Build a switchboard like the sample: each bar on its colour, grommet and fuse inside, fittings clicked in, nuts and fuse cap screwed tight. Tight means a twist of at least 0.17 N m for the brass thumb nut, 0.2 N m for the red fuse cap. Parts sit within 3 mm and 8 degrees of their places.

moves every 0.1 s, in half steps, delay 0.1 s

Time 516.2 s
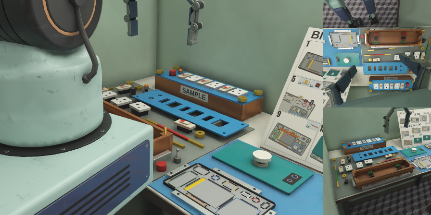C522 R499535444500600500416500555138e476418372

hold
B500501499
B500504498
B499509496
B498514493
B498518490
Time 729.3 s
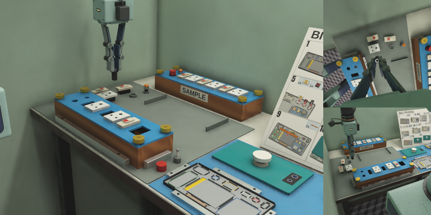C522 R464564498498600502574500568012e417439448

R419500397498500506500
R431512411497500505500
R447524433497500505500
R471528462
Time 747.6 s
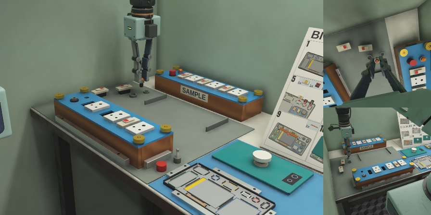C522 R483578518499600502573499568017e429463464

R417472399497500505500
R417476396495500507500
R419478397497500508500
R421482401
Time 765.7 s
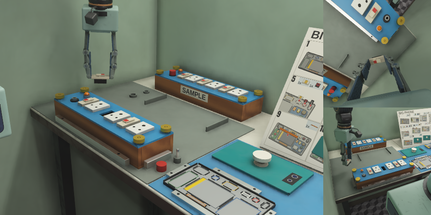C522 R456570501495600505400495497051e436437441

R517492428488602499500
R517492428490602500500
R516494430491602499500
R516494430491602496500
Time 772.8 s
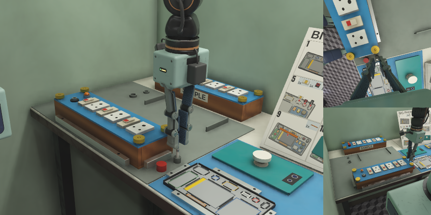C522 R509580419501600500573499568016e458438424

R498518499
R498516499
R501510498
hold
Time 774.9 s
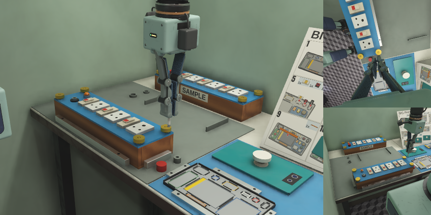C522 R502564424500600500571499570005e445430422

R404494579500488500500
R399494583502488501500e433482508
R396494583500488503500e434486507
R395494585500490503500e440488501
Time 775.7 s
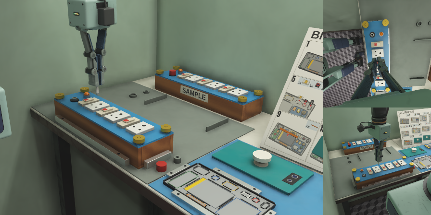C522 R458561460500600500558500581005e417423423

R425514560502492501500
R452532539502494501500
R476534520
R494526505
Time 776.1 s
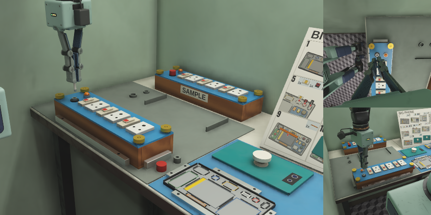C522 R444565471500600500553500584005e410425428

R503514500
R503506500
R500502500
hold
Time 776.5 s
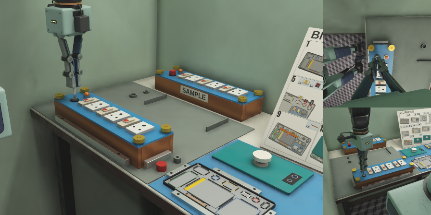C522 R444568472499600501554500584005e411427431

R500500500
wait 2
R500502500501502498500
R498504499
R498508499
R498510499
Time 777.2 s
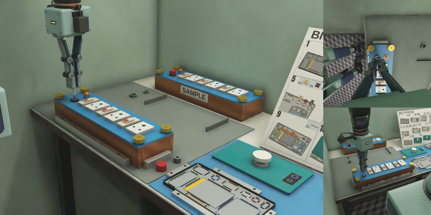C522 R443568472500600501554499584005e411427431

hold
hold
hold
R500512500
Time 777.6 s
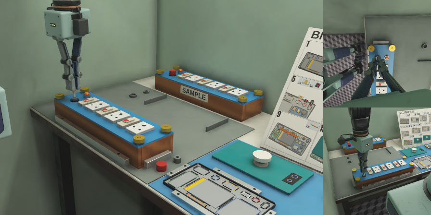C522 R443569471500600501554499584005e411427432

R500522500
R500528500
R501524498
R501514498
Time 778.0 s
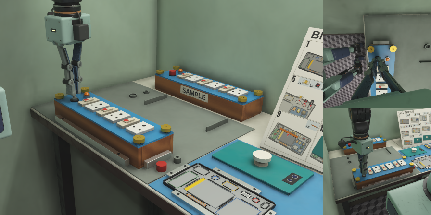C522 R443573471500600501554499584005e412429435

R500504500
hold
hold
R500500500500500500510
R500500500500500500506
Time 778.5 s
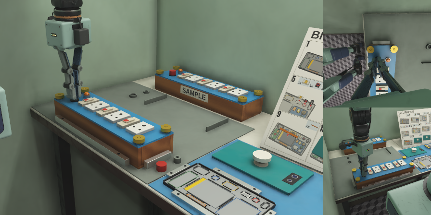C522 R443575471500600501554499584005e413430437

hold
hold
hold
hold
R500484500
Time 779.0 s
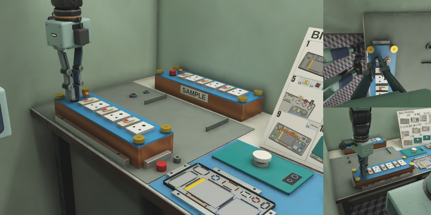C522 R443575471500600501554499584012e413430437

R504468498500496500500
R517464483500476500500
R533472464500452500519
R552484444500426500500
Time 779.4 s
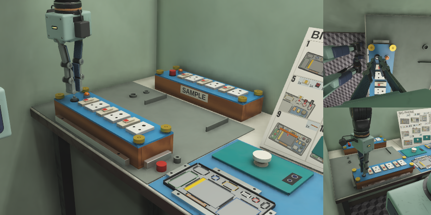C522 R445570470500600501548499588012e413427432

R566496432498404499500
R574502425498394499500
R572502424500392500500
R573502422500390500500
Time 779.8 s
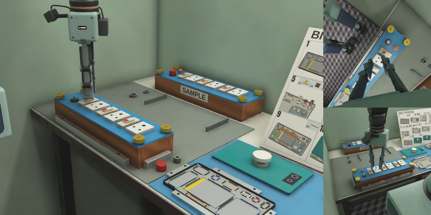C522 R458568456500600501484499599031e424424423

R573502422500392497500
R574502425500392497500
R572502424498392499500
R573502422498392499500
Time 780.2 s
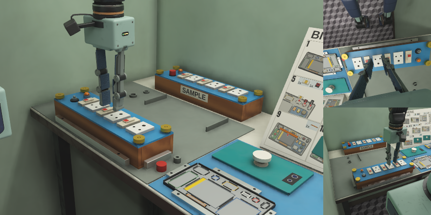C522 R474568439500600501417500556031e437423413

R573502422498392499500
R573502422498392499500
R570504427498398499500
R558514440498416499500
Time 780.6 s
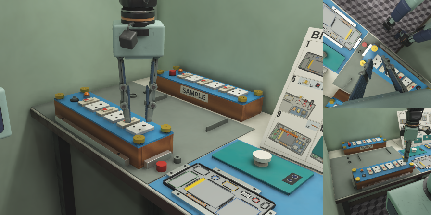C522 R489569422500600500402500479031e448424402

R544528453500436500500
R527554473501460498500
R514570488500480497500
R503558495498492499500
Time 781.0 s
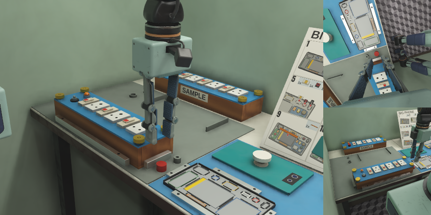C522 R499576412500600501424500435031e459429394

R500532500
R500514500
R500506500
hold
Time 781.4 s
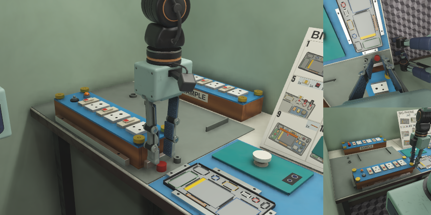C522 R500584411500600500427500432031e466434396

hold
hold
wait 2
R501508498
R501518498
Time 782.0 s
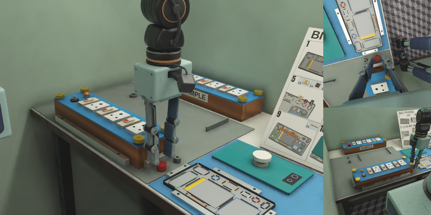C522 R500585411500600500427500432031e466434397

R501520498
R500518500
hold
hold
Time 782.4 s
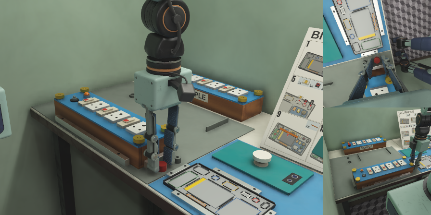C522 R500589411500600500427500432031e469437397

R502500501
R500500500501500498481
R500500500
R500500500500500500500
hold
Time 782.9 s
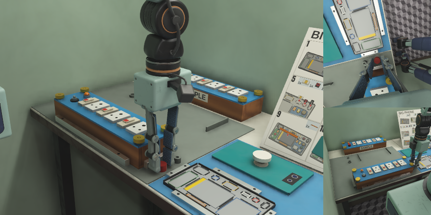C522 R500589411501600500427501432021e469437397

hold
hold
R500500500
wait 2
R500484500e486488502
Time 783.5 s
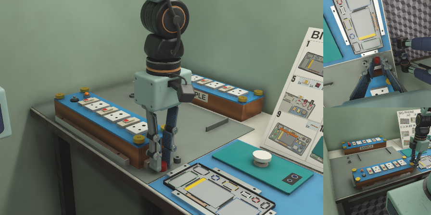C522 R500589411501600500427500432021e469437397

R499462502500498500500
R494430505500494500500
R487412511500488500500
R475426524499474502500
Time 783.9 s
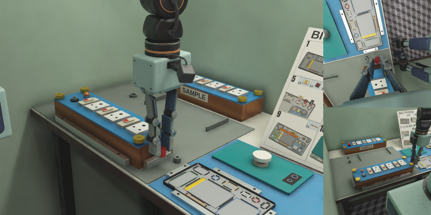C522 R499578412501600500429501430021e462432396

R462454539499458502500
R444478561499436502500
R426486580500418500500
R413490590500408500500
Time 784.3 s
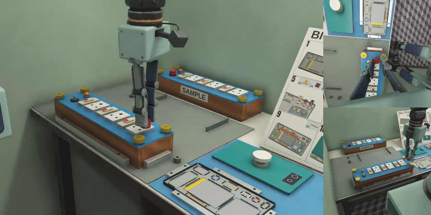C522 R489569422501600499460500408021e450424395

R407490596502400501500
R408492597500398503500
R407492598500398503500
R407490598500398503500
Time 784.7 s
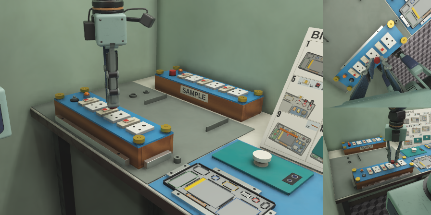C522 R470566443501600500534499406021e444423401

R408490597502400501500
R412492595502404501500
R422496584500412503500e510516541
R440514563500434503500
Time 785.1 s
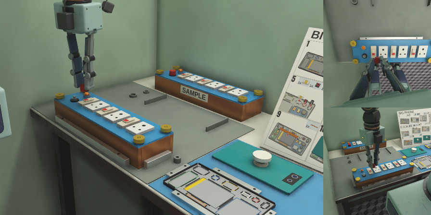C522 R450564464501600500588499453021e444424409

R461532541502458501500
R483534520503480502500
R497526505
R501514498
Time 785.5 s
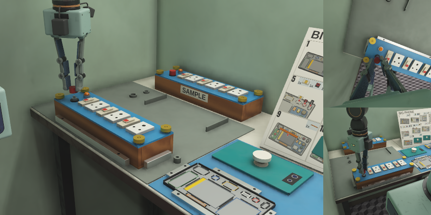C522 R443570472500600501598500480021e447429418

R501506498
R500502500
hold
hold
hold
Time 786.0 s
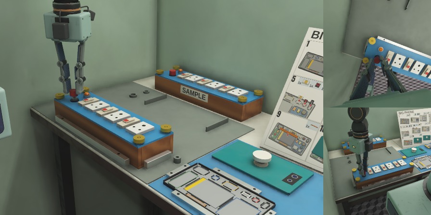C522 R443571471500600501598500479021e448430419

hold
R502502501
R502504501
R502508501
R500510500
hold
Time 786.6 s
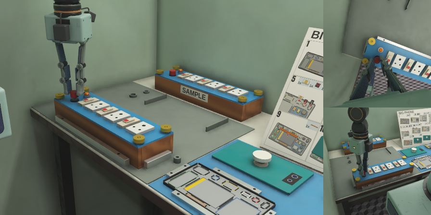C522 R443573472500600501598500479021e449431420

hold
hold
R500502500
R500504500
hold
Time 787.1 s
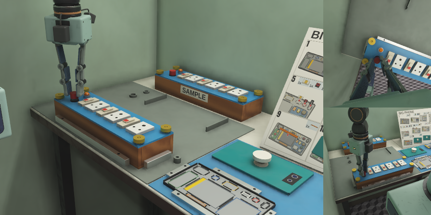C522 R443573471500600501598500479021e449431420

hold
hold
R500498500500548500500
R500500500500598500500
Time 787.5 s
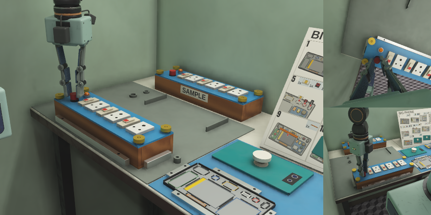C522 R443574471500600501598501479021e449431421

R500500500498616499500
R500500500498618499500
R500500500499618502500
R500500500499618502500
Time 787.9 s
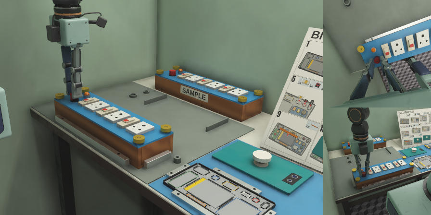C522 R443574471500600501553501415021e442429424

R500500500497618500500
R500500500497618500500
R500500500499618502500
R500500500499618502500e463496513
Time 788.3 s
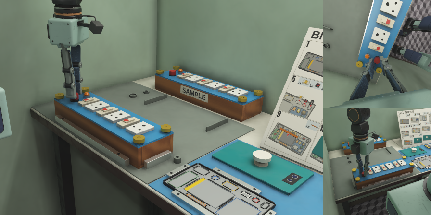C522 R443574471499600501468500405021e436428426

R500500500499616502500
R500500500499616502500
R500500500499618502500
R500500500499618502500
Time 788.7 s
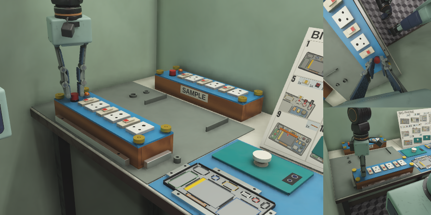C522 R443574471500600501406500465021e428428429

R500500500500618503500
R500500500500616503500
R500500500499618502500
R500500500499618502500
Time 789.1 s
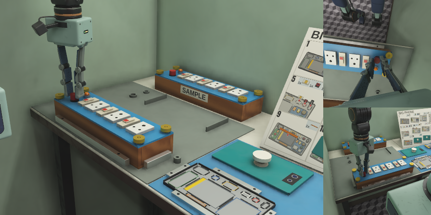C522 R443574471500600501414499550021e421428432

R500500500502618501500
R500500500502618501500e462506515
R502500501502616501500
R502500501500618500500
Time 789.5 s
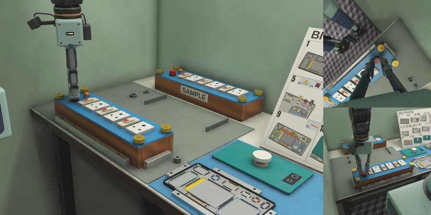C522 R443574471500600501485499599021e414429435

R502500501500618500500
R502500501502618501500
R500500500502618501500
R500502500500616500500
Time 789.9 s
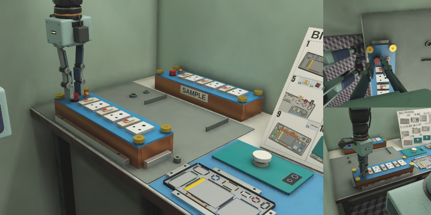C522 R444574472500600501567499574021e406431439

R500502500498618499500
R500502500498618499500e449524520
R501502498498618499500
R501502498498610499500
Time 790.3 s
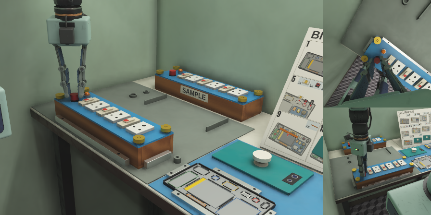C522 R444574472500600501600500495021e396435442

R501502498500568500500
R501502498500524500500
hold
hold
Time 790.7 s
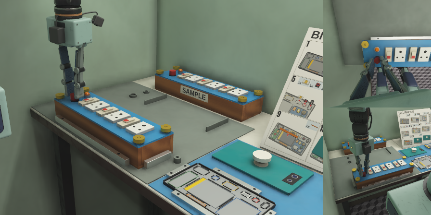C522 R444574472500600501584501445021e391439445

R501500498498500499510
R501500498498500499506
hold
hold
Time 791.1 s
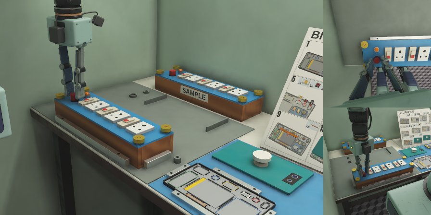C522 R444574471500600501583500445030e391439445

R499500502500490500500
R499500502500450500500
R500500500500408500500
R501500498502388501500e539478484
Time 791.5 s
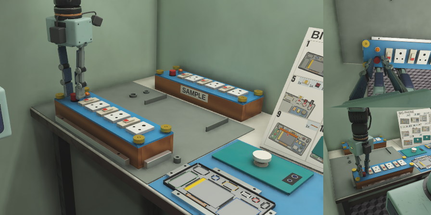C522 R444574472501600500591500459027e392438444

R500500500503384500500
R499500502501384498500
R500500500501382498500
R500500500500382500500
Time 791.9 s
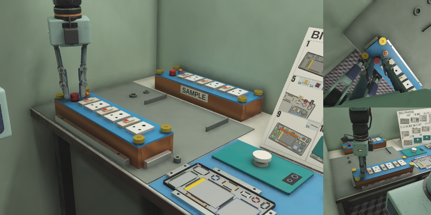C522 R444574472501600501591499542027e401433440

R500500500500382500500
R500500500501382498500
R500500500501384498500
R500500500500386500500
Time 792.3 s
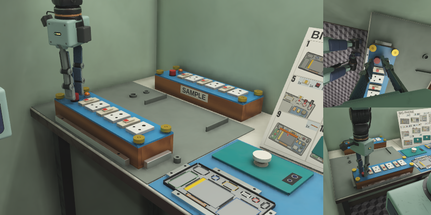C522 R444574472501600502525498597027e410430437

R499498502500386500500
R500500500500384500500
R498500499500384500500
R500500500501382498500
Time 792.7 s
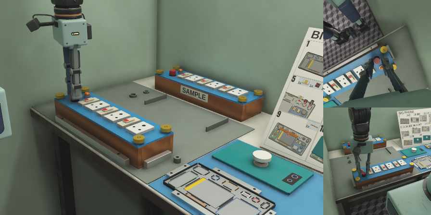C522 R443574472500600501442499582027e418428434

R500500500501384498500
R500500500500386500500
R500500500500384500500
R500500500500382500500e529500491
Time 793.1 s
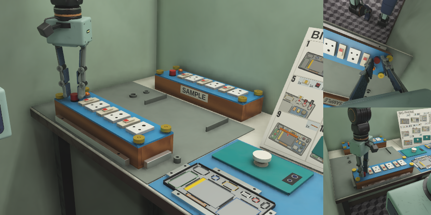C522 R443574472500600501400500507027e425428431

R498500499500382500500
R500500500500384500500
R501500498501384498500
R500500500501386498500
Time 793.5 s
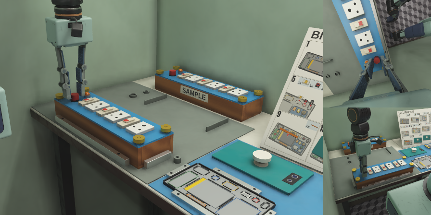C522 R443574472499600501431500427027e432428428

R500502500500384500500
R500502500500384500500
R500500500501384498500
R498500499501384498500
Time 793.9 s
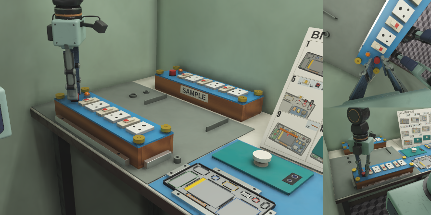C522 R443574472500600500511500401027e439429426

R500500500500384500500e531506488
R500500500500384500500
R500500500500392500486
R500500500500432500500
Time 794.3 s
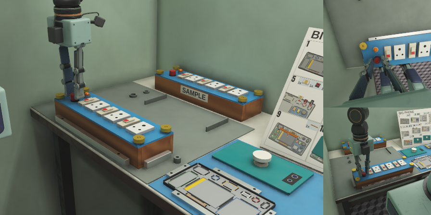C522 R443574472500600501583500445027e446430423

R502500501500476500500
hold
hold
hold
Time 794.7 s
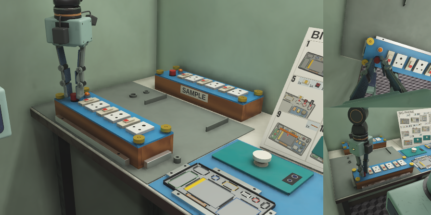C522 R443574471500600500596500473021e449432422

R500500500501500498490
hold
R500500500500500500500
hold
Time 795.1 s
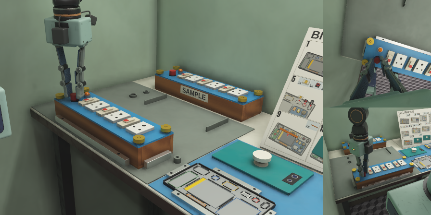C522 R443574471500600501596500473020e449431422

hold
hold
hold
R500500500500546500500
R500500500500594500500
